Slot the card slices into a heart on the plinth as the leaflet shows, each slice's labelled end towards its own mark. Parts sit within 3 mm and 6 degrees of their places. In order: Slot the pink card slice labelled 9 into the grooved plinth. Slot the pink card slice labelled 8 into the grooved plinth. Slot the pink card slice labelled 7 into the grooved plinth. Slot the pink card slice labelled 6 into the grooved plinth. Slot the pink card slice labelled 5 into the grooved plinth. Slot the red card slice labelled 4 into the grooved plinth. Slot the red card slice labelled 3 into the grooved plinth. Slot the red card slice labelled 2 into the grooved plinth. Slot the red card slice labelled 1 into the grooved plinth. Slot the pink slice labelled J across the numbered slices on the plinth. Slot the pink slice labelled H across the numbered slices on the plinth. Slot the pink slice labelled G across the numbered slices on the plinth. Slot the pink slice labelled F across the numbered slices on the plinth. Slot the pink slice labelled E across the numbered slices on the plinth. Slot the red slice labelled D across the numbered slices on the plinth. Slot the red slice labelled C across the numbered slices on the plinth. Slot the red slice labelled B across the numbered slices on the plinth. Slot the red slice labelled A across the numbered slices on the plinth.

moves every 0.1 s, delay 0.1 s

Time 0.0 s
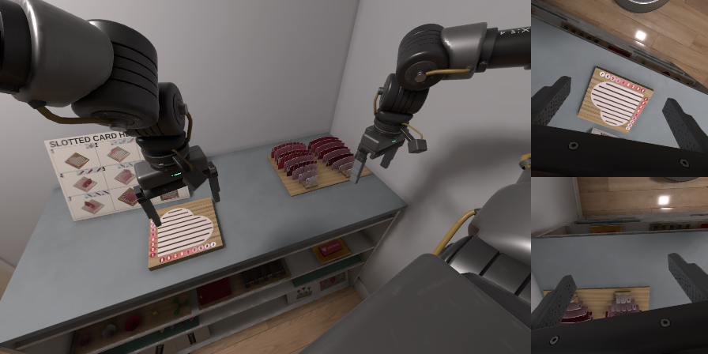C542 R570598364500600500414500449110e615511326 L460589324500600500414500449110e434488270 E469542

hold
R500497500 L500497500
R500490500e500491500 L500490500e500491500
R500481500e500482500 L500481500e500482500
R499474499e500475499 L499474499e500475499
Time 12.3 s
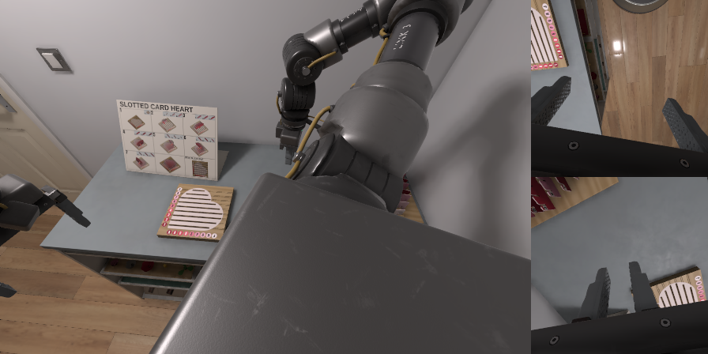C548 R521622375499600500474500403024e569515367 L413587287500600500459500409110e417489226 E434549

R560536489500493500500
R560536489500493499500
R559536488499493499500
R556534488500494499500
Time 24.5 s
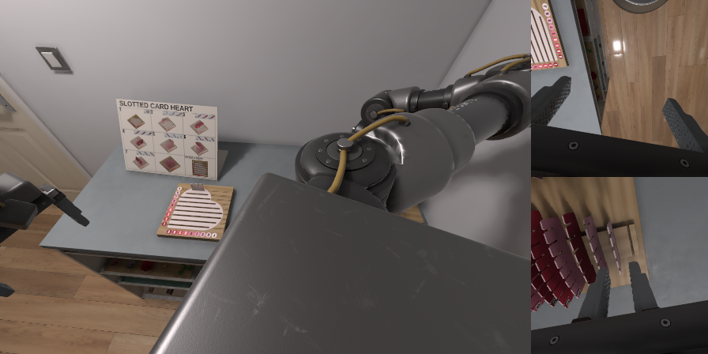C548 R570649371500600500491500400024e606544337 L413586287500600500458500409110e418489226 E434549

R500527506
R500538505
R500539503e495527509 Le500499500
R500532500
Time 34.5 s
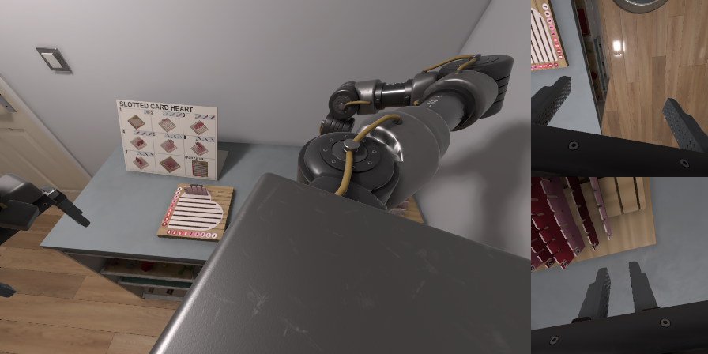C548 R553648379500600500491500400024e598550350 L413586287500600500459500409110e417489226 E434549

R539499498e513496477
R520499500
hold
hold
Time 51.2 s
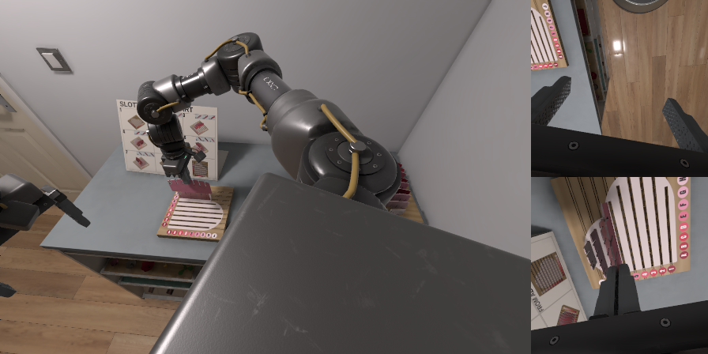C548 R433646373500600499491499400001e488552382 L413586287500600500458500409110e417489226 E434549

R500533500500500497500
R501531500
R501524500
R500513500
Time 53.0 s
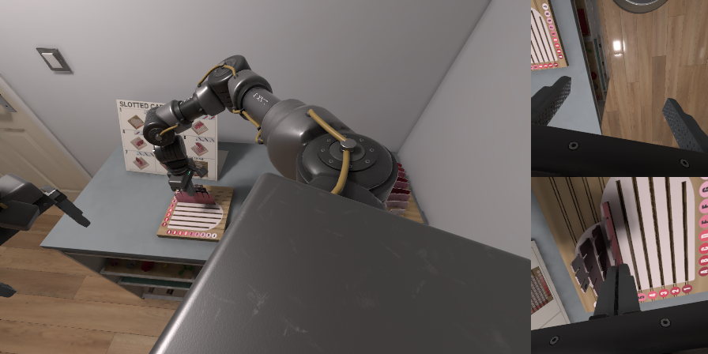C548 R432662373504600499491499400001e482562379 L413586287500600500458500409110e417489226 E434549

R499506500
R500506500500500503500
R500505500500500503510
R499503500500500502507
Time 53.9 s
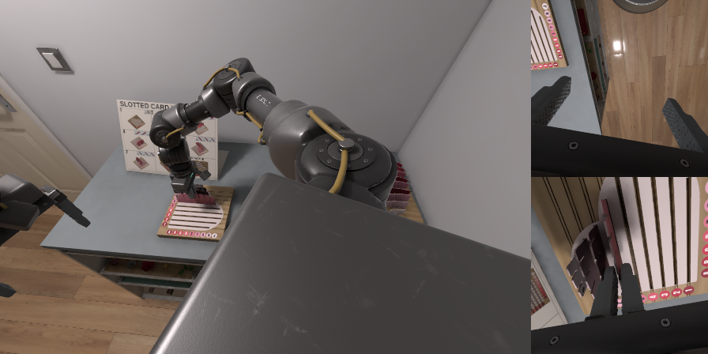C548 R432665373500600499491499400007e485564380 L413586287500600500459500409110e418489226 E434549

hold
R500489499
R502477500501499500500e504483504
R509463504501493500500
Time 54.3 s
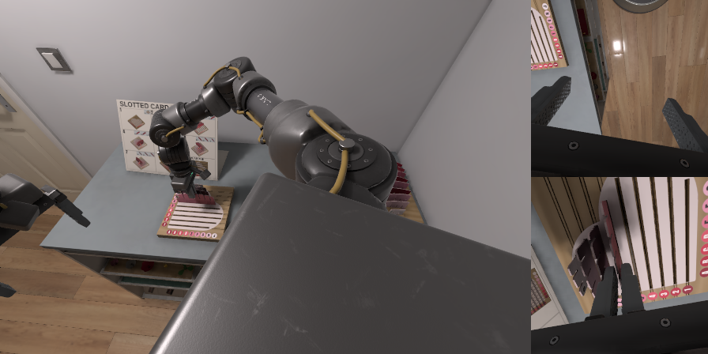C548 R433662372499600499491499400007e485563380 L413586287500600500459500409110e418489226 E434549

R522459507500485499500
R539465514500476500500
R554478520500469500517
R561491522500465499500
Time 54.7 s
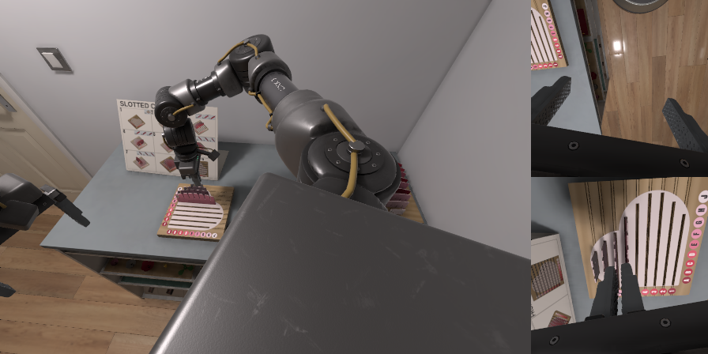C548 R443648377499600500515500401007e495553384 L413586287500600500459500409110e418489226 E434549

R559497521499464499500
R555499519499463499500
R551499518500463500500e552495502
R548499517500463500500
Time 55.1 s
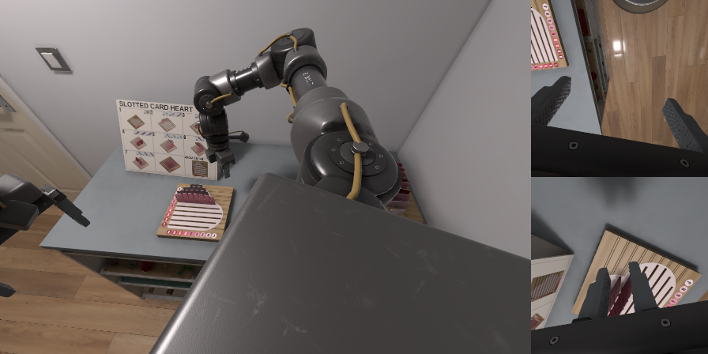C549 R465647384500600499560500420024e517551388 L413586287500600500458500409110e417489226 E434549

R547500517500463500500
R546500516500464499500
R546499516500464500500
R545499516500463500500
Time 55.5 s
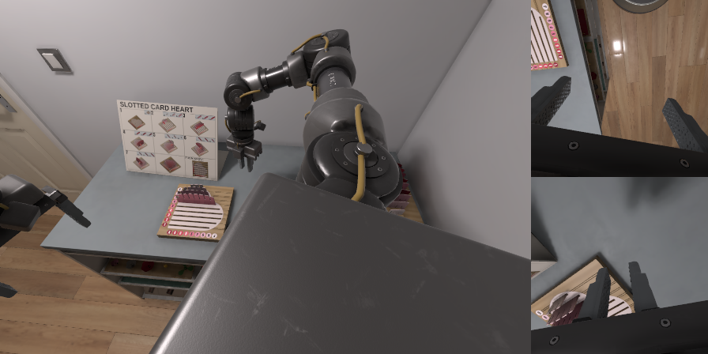C548 R484647391500600500591500458024e536551387 L413587287500600500459500409110e417489226 E434549

R545500516500463500500
R544499516500463500500
R544499516500463500500
R545499516500463500500
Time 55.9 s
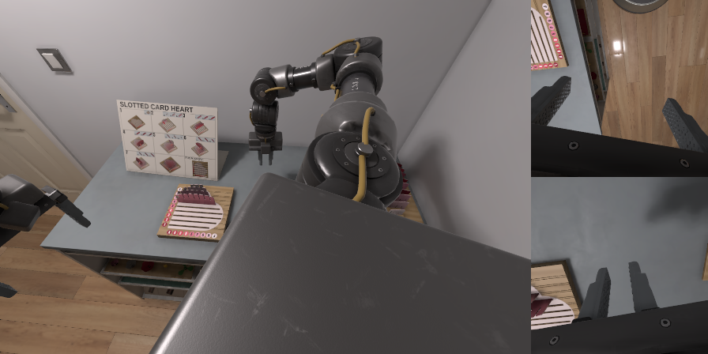C548 R502647398500600499600500507024e553553383 L413587287500600500459500409110e417489226 E434549

R545500516500463500500e534507484
R546500516500463500500e532506484
R547500517500463499500
R549499518501463500500
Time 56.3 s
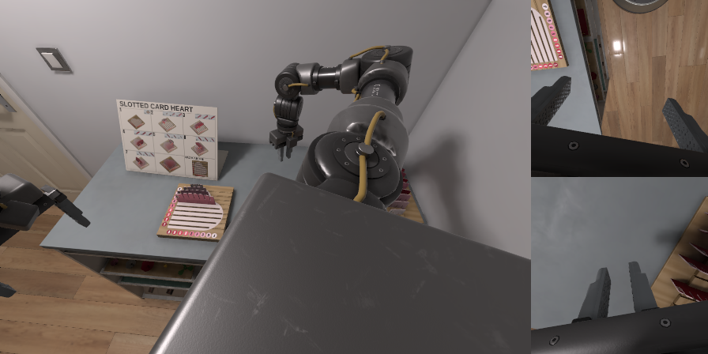C548 R520646404500600499584501554024e566555377 L413586287500600500458500409110e417489226 E434549

R551499519501463500500e525493485
R555499519500463500500
R558499520500464499500
R559499522500466500500
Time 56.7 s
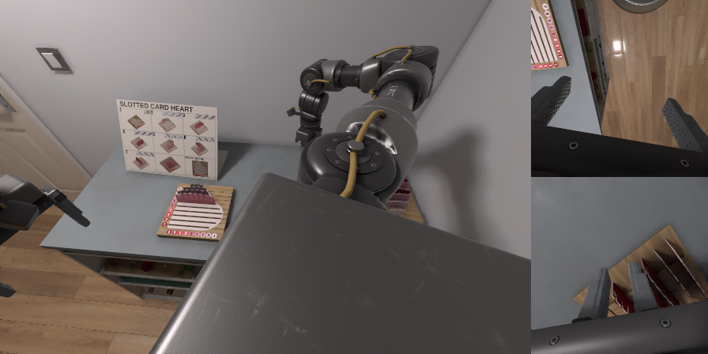C548 R540646412500600499548500588024e576553371 L413586287500600500458500409110e417489226 E434549

R557499521501470500500
R547499517501477500500
R535499512500485500500e502498498
R518499506500492500500e501501499
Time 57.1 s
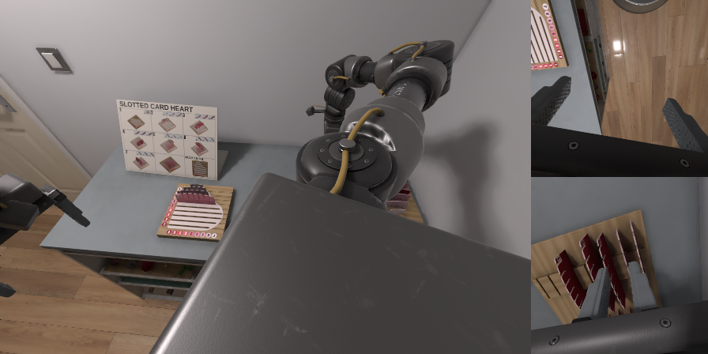C548 R561646419500600500513500599024e580550368 L413586287500600500458500409110e417489226 E434549

R506499503
hold
hold
hold
hold
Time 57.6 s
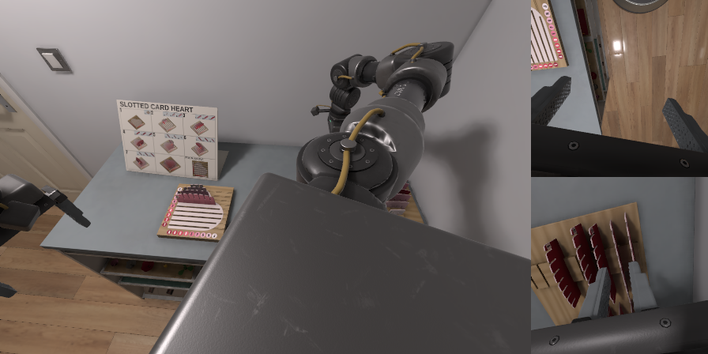C548 R564646421500600500508500600024e581551368 L413587287500600500459500409110e417489226 E434549

R510506497
R520513494
R526529493
R524540494
R514541496e493515505
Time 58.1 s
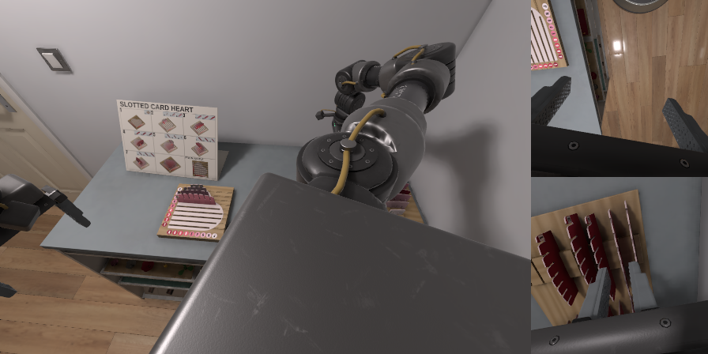C548 R570652419500600500509500600024e582551367 L413587287500600500458500409110e417489226 E434549

R505532498e493515506
R499518500
hold
hold
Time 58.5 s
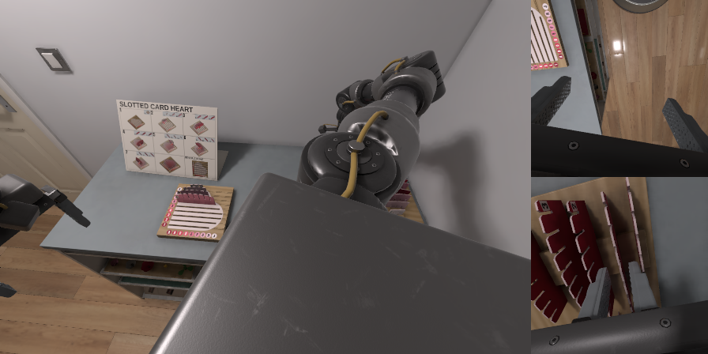C549 R574665418500600500508500600024e579557368 L413587287500600500458500409110e417489226 E434549

R501499499500500500476
hold
hold
hold
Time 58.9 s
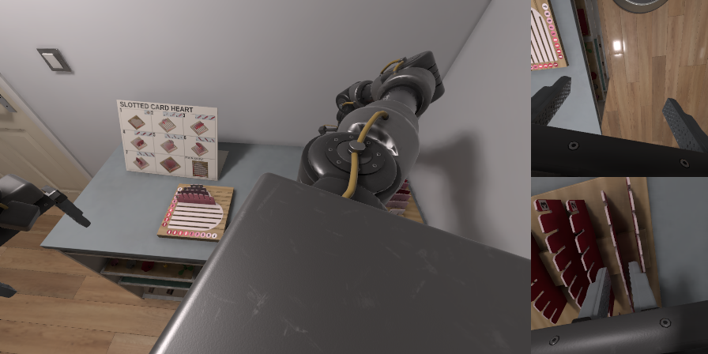C548 R574665418500600500508500600024e579557369 L413587287500600500459500409110e417489226 E434549

hold
hold
hold
hold
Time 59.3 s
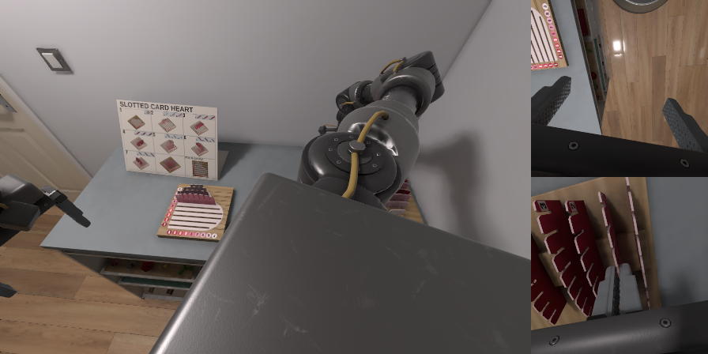C548 R574665418500600500508500600002e579557369 L413587287500600500459500409110e417489226 E434549

hold
hold
R500488500
R500474500
R500456500
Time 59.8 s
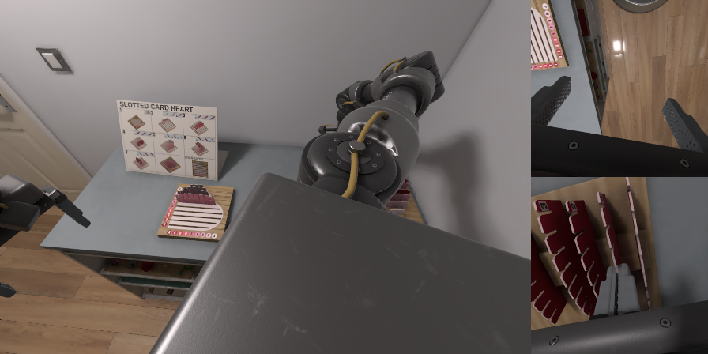C549 R574664418500600500508500600001e579556368 L413587287500600500459500409110e417489226 E434549

R496446497e518481486
R479450491
R459463484e507484493
R441481479e497490502
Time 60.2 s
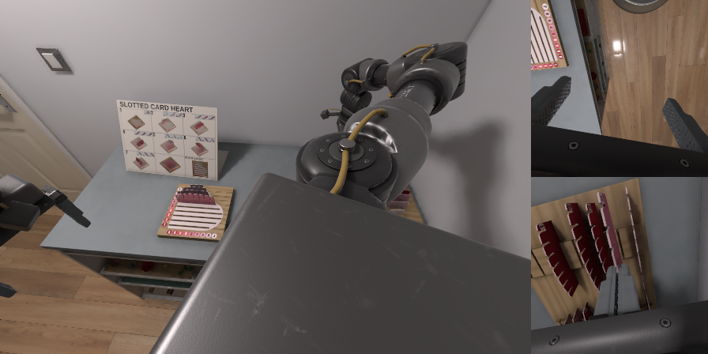C548 R571646417500600500509500600001e585549364 L413587287500600500459500409110e417489226 E434549

R433493476e489496509
R428499475e482498515
R429501474
R430502473500500500500
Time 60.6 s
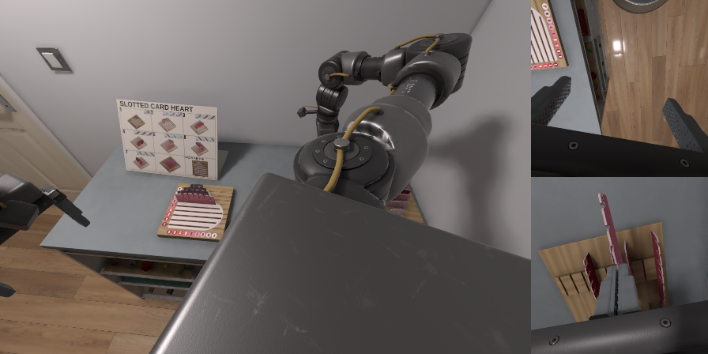C548 R547640408500600500508500600001e583546366 L413586287500600500459500409110e418489226 E434549

R431502474
R430501474
R430501474
R431501475
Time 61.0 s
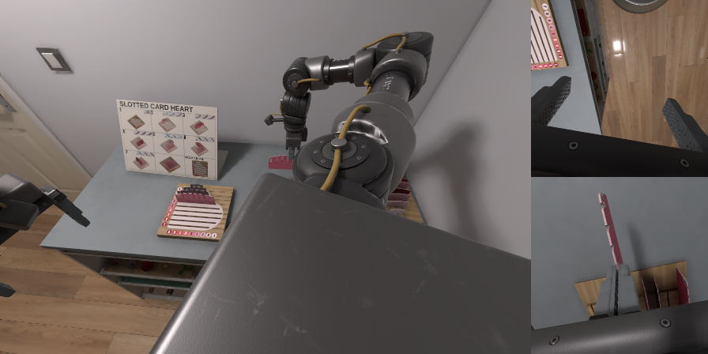C548 R519641398500600501509499600001e569549375 L413586287500600500459500409110e417489226 E434549

R430502474
R430502475
R430501474e434510518
R430501474e431506513
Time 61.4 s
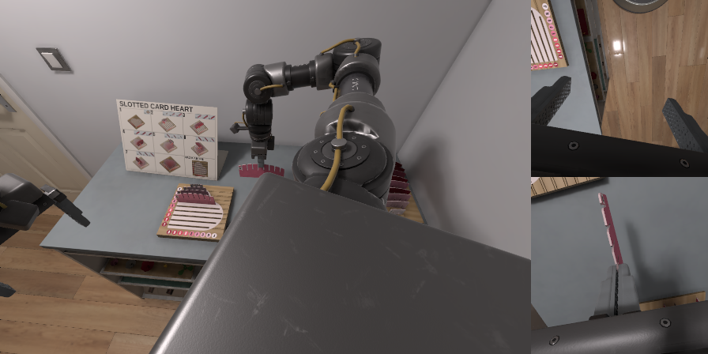C548 R492642388500600500509500600001e548554384 L413586287500600500458500409110e417489226 E434549

R431501474e429499508
R431502473e425490503 Le498499501
R431501474e422480498
R433500476e425481492
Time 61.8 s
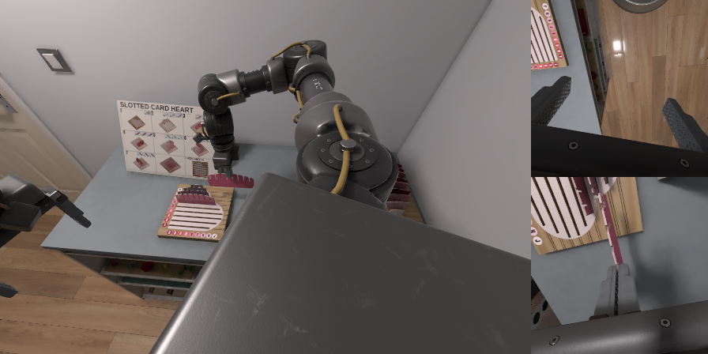C548 R465644378500600500509500600001e520556388 L413587287500600500459500409110e417489226 E434549

R438500478e434490487
R450500481
R464501486
R481500493
